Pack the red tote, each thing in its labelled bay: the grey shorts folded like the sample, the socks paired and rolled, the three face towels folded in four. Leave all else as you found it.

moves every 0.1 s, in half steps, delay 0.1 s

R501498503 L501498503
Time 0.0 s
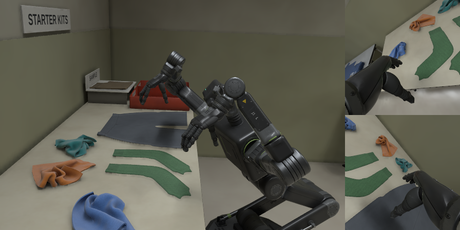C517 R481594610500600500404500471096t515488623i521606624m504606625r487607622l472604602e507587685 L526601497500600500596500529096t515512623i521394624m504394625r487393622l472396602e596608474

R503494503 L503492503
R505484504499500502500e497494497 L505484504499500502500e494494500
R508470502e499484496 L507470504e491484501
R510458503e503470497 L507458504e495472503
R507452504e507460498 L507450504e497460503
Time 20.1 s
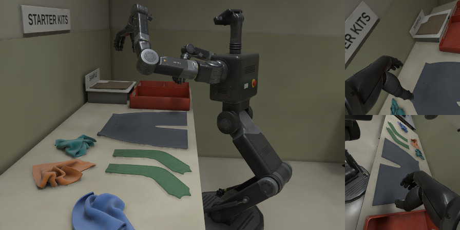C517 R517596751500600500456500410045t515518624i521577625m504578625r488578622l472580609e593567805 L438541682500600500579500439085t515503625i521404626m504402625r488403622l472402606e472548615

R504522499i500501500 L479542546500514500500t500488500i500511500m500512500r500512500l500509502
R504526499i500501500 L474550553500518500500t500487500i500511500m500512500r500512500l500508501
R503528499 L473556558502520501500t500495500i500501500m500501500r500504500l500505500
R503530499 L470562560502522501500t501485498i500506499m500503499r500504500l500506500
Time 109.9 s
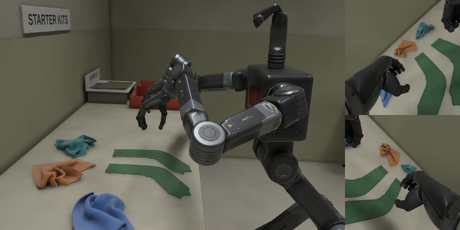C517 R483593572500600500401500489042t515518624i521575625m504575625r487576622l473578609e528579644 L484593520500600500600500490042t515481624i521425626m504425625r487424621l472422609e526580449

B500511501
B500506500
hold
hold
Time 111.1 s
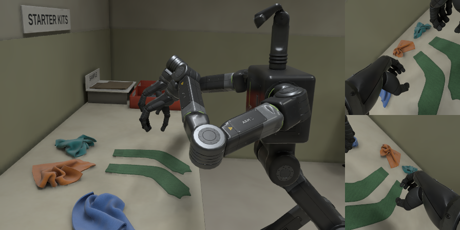C517 R478595569501600499401501489031t516526623i521571625m504573625r487573622l472575609e528579640 L488595519500600500599500484031t515474623i521429625m504426625r487427621l472425609e526581445

R433534524501504503500t499494502i500501501m500499501 L562530554502532501500t500505501i500498500m500501500
R429544525501506503500t500495501 L566542557502536501500
R428550527499506504500 L564548556500538500500
R431556524501506504500i500501500 L559554553501538503500
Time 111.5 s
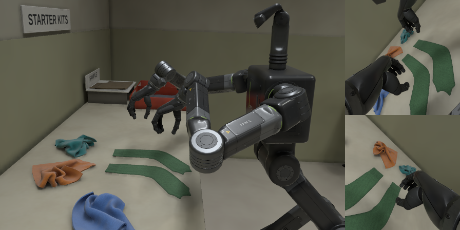C517 R465602574500600500400500492034t515523625i521572626m504572625r487573622l473575609e528582639 L499602529499600501593502463034t515477624i521428625m504427625r487427621l472425609e525586448

R436560523501506504500t500499500 L552558548501538503500
R441566521501506503500 L543562541502538501500
R448572519 L534564536500538500500
R453578516499504502500e504524489 L527574534500538500500
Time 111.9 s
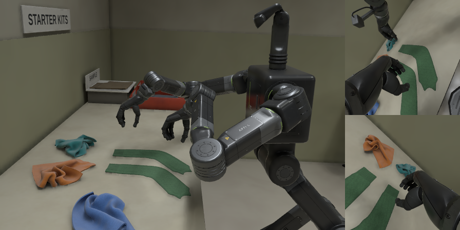C517 R453614578499600500400499496036t515521625i521572626m504572626r487573622l473575609e529586637 L508613539498600501581502441036t515478624i521428625m504427625r487427621l472425609e528593450

R460580514e504524489 L522584530502536501500
R467582512e504526487 L517592525502534501500
R476584509e507532485 L513592519502532501500
R486576504e508530488 L509582511500526500500
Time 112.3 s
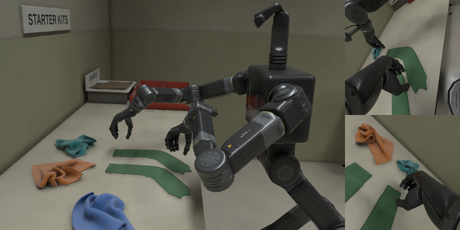C517 R445630581498600500400498497036t515521625i521572626m504572626r487573622l473575609e529590634 L512629544498600502565503424036t515478624i521428625m504427625r487427621l472425609e532601448

R493566502 L504570506500518500500
R498550499 L502554501
R503536499 L503540499
R503516499 L503520499502500501500
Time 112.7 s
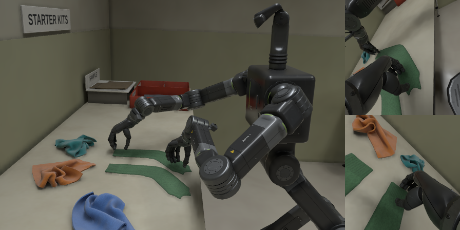C517 R443643581498600500400498497036t515521625i521572626m504572626r487573622l472575609e530596632 L512642546499600502556502417036t515478624i521428625m504427625r487427621l472425609e537605447

hold
hold
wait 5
R504504499 L502504501
R506510500 L501510503
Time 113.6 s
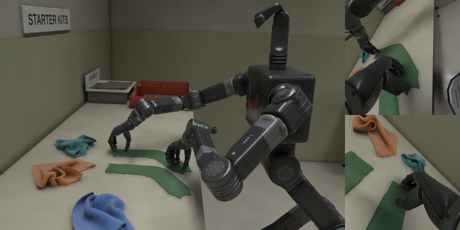C517 R443644581498600500400498497036t515521625i521572626m504572626r487573622l472575609e531597632 L512644545498600502556503417036t515478624i521428625m504427625r487427621l472425609e538607447

R506512500 L502512501
R504508499 L502510501
R503504499
hold
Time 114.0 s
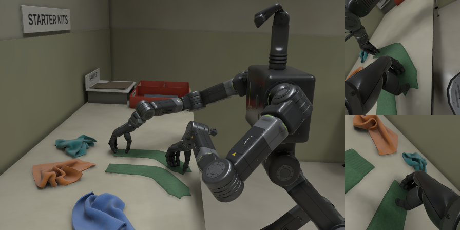C517 R444646581498600500400498497036t515522624i521572626m504572626r487573622l473575609e531598632 L512646546498600502556503417036t515478624i521428625m504427625r487427621l472425609e539608447

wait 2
R504502499t500504500i500496500m500495500r500496500l500496500 L500500500t500496500i500503500m500504500r500504500l500505500
R506502500t500505500i500494500m500494500r500495500l500495500 L497500501t500495500i500504500m500505500r500505500l500506500
R508502501t500505500m500494500r500495500l500495500 L496502505i500504500l500506500
R510504501t500505500i500494500m500494500r500495500l500495500 L496502507t500496500i500504500m500505500r500505500l500505500
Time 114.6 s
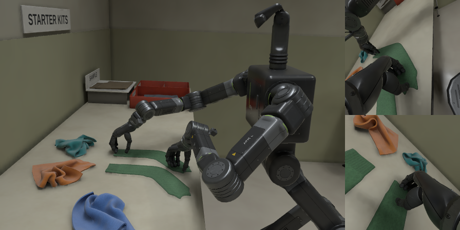C517 R444646581498600500400498497030t515524624i521569626m504568626r487569622l472572609e531598632 L512646546498600502556503417031t515476624i521430625m504431625r487430621l472429609e538608447

R510504501t500505500i500494500m500494500r500495500l500495500 L496500507t500496500i500504500m500505500r500504500l500505500
R510504501t500505500i500494500m500494500r500495500l500495500 L496500505t500496500i500504500m500505500r500505500l500505500
R510504501t500504500i500494500m500494500r500495500l500495500 L496502505t500496500i500504500m500505500r500505500l500504500
R511504499t500505500i500494500m500494500r500495500l500495500 L496502507t500496500i500504500m500505500r500505500l500504500e492496506
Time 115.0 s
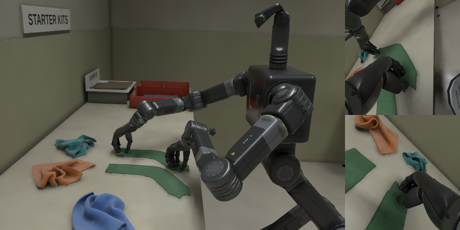C517 R446646581497600500400497497017t515529625i521562626m504561626r487563622l472565609e532598633 L511646547498600502556503417021t515472624i521435625m504436625r487436621l472435609e538608448

R511504499t500505500i500494500m500494500r500494500l500495500 L496502507t500496500i500504500m500505500r500505500l500504500
R510504501t500505500i500494500m500494500r500494500l500495500 L496502507t500495500i500504500m500505500r500505500l500504500
R510504501t500505500i500494500m500494500r500494500l500495500 L498502506t500495500i500504500m500505500r500505500l500504500
R510504501t500505500i500493499m500494500r500494500l500495500 L498502506t501495500i500504500m500505500r500505500l500504500
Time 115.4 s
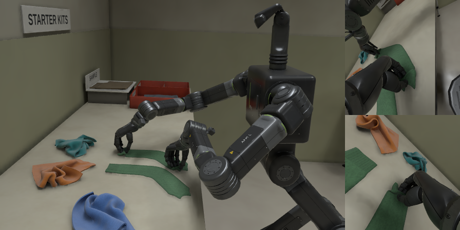C517 R447646581497600500400497497004t515535625i521555626m504554626r487556622l472559609e533599634 L510646548498600502556503417011t514467624i521441625m504443625r487442621l472440609e536607450

R508504501t500506500i500493498m500494499r500494500l500495500 Lt501495500i500504500m500505500r500505500l500504500
Rt500507499r500494500l501495500 Lt501495500i500504500m500505500r500505500l500504500
Rt500506498l501495500 Lt501494500i500504500m500505500r500505500l500505500
Rt501512496i499492497m500496498 Lt501493500i500505500m500505500r500504500l500505500
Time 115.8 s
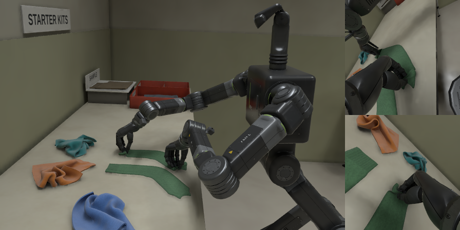C517 R448646581497600500400497497000t515537626i521551626m504549626r487549622l472553609e533599635 L510646549498600502556503417002t514463625i521445625m504448626r487449622l472445609e536607450

Rt501517494i499489496m501494497 Lt501497499i500505499l500504500
Rt501518493 Li500506499m500501499
Lt501491497i500503499m501503498
Ri498489496 Lt501484496i500505498m501504498
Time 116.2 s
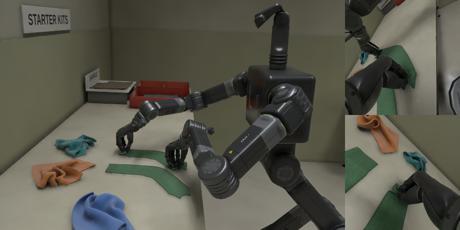C517 R448646581497600500400497497000t515537625i522551626m504548626r487547622l473549609e533599635 L510646549498600503556503417000t514464626i521448626m504450627r487452622l472450609e536607450

Rt501518494 Lt502480494i499507497m501506498
Lt502479493i499507497m500507497
Lt502478493
hold
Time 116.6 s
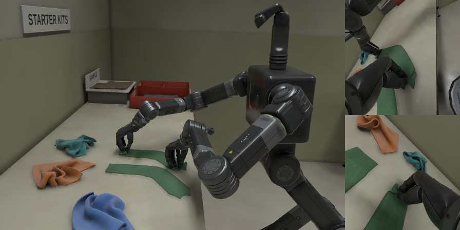C517 R448646581497600500400497497000t516537625i523550626m504548626r487547622l473549609e533599635 L510646549498600503556503417000t514463626i521451625m504450626r487453622l472451609e536607450

hold
R504496499 L501494498t502480493i500504498m501508497
R504488499 L501486496
R503474497 L499470496
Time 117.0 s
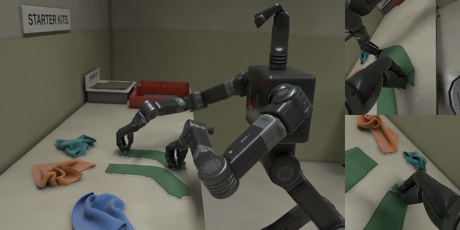C517 R448646581498600500400498497000t516537625i523550626m504548626r487547622l473549609e533599635 L510646549498600502556503417000t514460626i521454624m503450627r487453622l472451609e536607450

R500460494 L501458492
R502448488 L501444485m502507496
R502442482e484474497 L501440477500502500500
R502440469500502500500 L499440464
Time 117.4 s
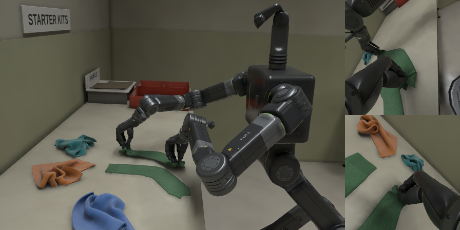C517 R448639580498600500400498498000t516537625i523550626m504548626r487547622l473549609e532597635 L510638548498600502556503417000t514460625i521454624m503450627r487453622l472451609e534604449

R500444460 L499446451500504500500
R503460446500504500500 L498464436
R501474437 L496480429500504500500
R501488431500504500500 L497494425500504500500
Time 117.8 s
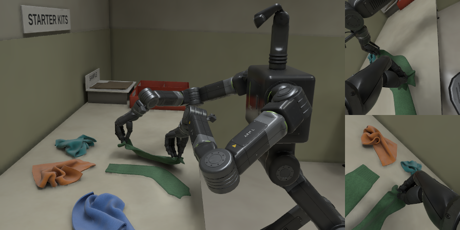C517 R448630572498600500400498499000t516537625i523550626m504548626r487547622l473549609e528593631 L509629538498600502555503416000t514460625i521454624m503450627r487453622l472451609e535598442

R501496431502504501500 L497498425500504500500
R501502431500504500500 L497502425500504500500
R501506431499504502500 L495506425498504499500
R503514434500504500500 L496514427499504497500
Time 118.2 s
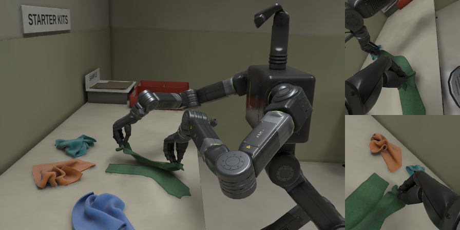C517 R448629561498600500400498501000t516537625i523550626m504548626r487547622l473549609e524593621 L508629526498600503553503415000t514460625i521454624m503450627r487453622l472451609e543593429

R503522438500504500500e486504447 L497522432501504498500
R503532444500504500500 L497532438500504500500
R501536452499504502500 L497536444
R502538461 L499538458500502500500
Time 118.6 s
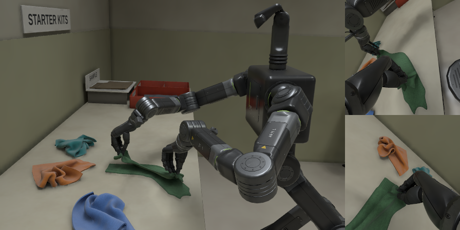C517 R449634547498600500400498504000t516537625i523550626m504548626r487547622l473549609e522594611 L508634511499600502550503413000t514460625i521454624m503450627r487453622l472451609e553589419

R500534473 L500534466500502500500
R502526482 L500528479
R501520490500502500500 L501520485
R504510495 L502512494
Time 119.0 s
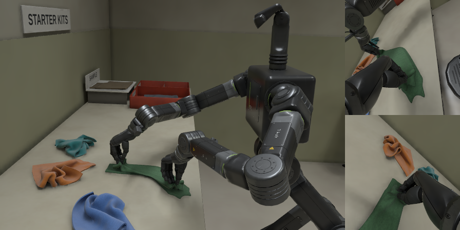C517 R449641542497600500400497505000t516537625i523550626m504548626r487547622l473549609e522597605 L507640504499600503549503413000t513460625i521454624m503450627r487453622l472451609e559589416

R502504501
hold
hold
hold
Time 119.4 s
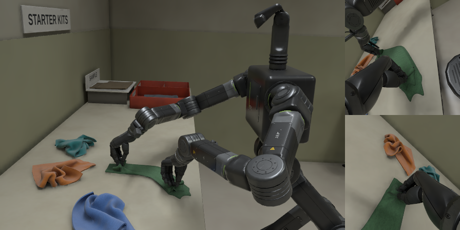C517 R449642541498600501400498506000t516537625i523550626m504548626r487547622l473549609e522598604 L507642504499600503549503413000t513459625i521454624m504452626r487453622l472451609e560589415

hold
R501496503 L501498503
L501498504
R503496503
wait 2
R501498503
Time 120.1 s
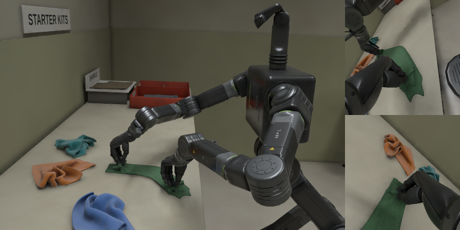C517 R449642541497600500400497506000t516537625i523550626m504548626r487547622l473549609e522598604 L507642504499600502549503413000t513459625i521454624m504452626r487453622l472451609e559589415

R501500503 L503498503
R501506504 L505506504
R503514505 L507514504e500500500
R503518505 L507518504
R501516503 L503514503
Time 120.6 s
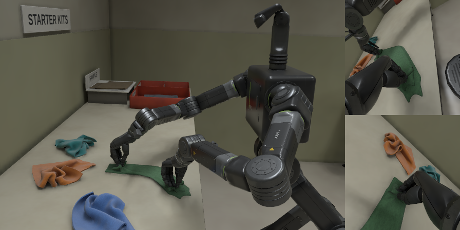C517 R449644542498600501400497506000t516537625i523550626m504548626r487547622l473549609e522599604 L508644504499600502549503413000t513459625i521454624m504452626r487453622l472451609e559589416

R501510503 L501510503
hold
L502500501
hold
hold
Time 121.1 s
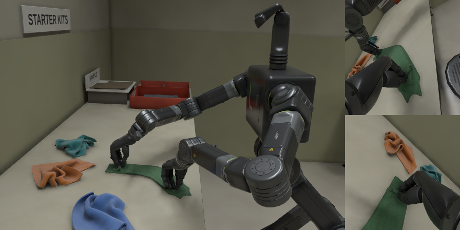C517 R449645542497600500400497506000t516537625i523550626m504548626r487547622l473549609e523599604 L508645504499600503549503413000t513459625i521454624m504453625r487453622l472451609e559590416

R501500503 L502498501i499503499
R499500502t500512496i498495498m500501499r500505500l498504501 L503498499t503488496i500499500m500499499r500496501l499496501
R495500503t500497498i499510501m499515501r499513501l497515502 L506498496t503505500i501487502m499487501r499483502l498484502
R493500502t499484499i499520500m499526502r499523502l499522501 L506500494t502519500i500477501m500476501r498476500l499478501
R492500504t500481500i499521500m500520500r500522501l501519499 L506500494t502520500i501476500m500474502r500482499l501478499
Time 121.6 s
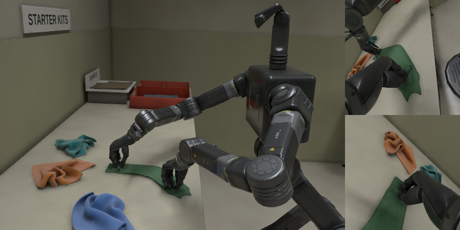C517 R448645542498600501400498506003t515537624i522555626m504556626r487556623l470559611e523599604 L508645504499600502549503413000t514459625i522446626m503445625r486442623l471441611e560589415

R493498502t500481500i499518498m500514498r501514499l502510499 L506498496t500518500i499480499m501482499r502492498l502487498
R493498502t500487500i499510499m501509498r501507498l501507499 L506498496i499486498m502489498r502494499
R493498502i500503500m500504500 L506498494i498492498m501493498
R493498502t500495500m500500501 L504498493i499498499m500499499
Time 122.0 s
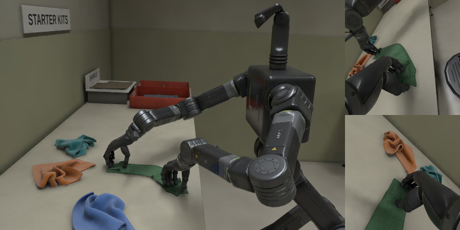C517 R446646542498600500400498506046t515516624i521576625m504576625r487574622l472575610e522599603 L509645502499600503549503413043t515480625i521421625m505422625r488427621l473424609e561589414

R493498502i500498500 L506498494i500504501m499503501
R493498502t500501500m500498500 L506498494i501506501m499505501
R492498504 L506498494
R495496503t500504500 Lm500502500
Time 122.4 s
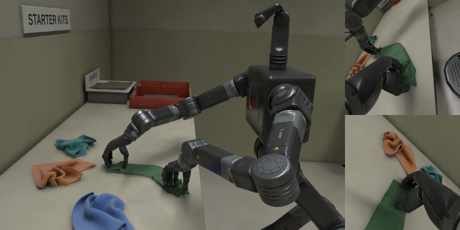C517 R445646542498600501400498506047t515513624i521574625m504575626r487575622l472577610e522598602 L510645501499600503549503413042t515481625i521424625m504424625r488425621l473423609e563588413

Rt500504500
Rt500505500
Rt500504500
Rt500504500
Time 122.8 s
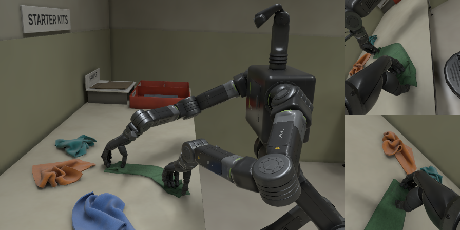C517 R444645542498600500400498506042t515517624i521574625m504574626r487575622l472577610e522598602 L510645500499600503549503413041t515481625i521425625m504425625r488425621l473423609e563587413

Rt500504500i500498500m500498500r500495500l501496500
Rt501508499i500496500m500497499r500493500l501494500
Rt501510498i500494499m500496499l500494500
Rt500506499r500496500l500496500 Lm501501501
